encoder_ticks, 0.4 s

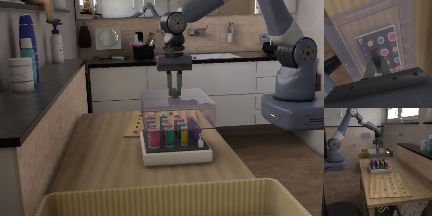R joints -15 39 79 0 62 -74, 534 127 1008, 1 0 -100, 100 -1 1, 18. Torso joints 555. Base. Camera 700 1390 1256, -9 -97 -23, -99 10 -3
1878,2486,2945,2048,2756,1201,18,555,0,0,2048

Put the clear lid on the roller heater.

1945,2472,2974,2046,2742,1137,0,555,0,0,2048
